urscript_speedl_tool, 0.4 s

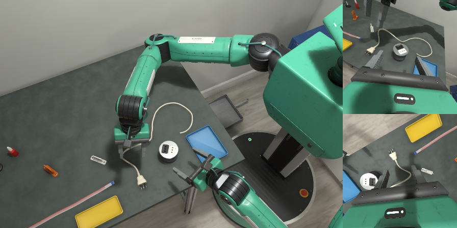R -141 924 389, -7 94 -33, -98 -12 -13, 64. L 47 938 368, -64 45 62, 69 -1 72, 92. Camera 1067, 0 86 51, 100 1 0

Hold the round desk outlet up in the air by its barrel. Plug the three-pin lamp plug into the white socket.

speedl(in_tool([0.032, -0.013, 0.152, 0.34, -0.24, -0.44]), a=5) # right
rq_move(107) # right
speedl(in_tool([-0.075, 0.001, 0.121, -0.16, 0.16, 0.08]), a=5) # left
rq_move(41) # left
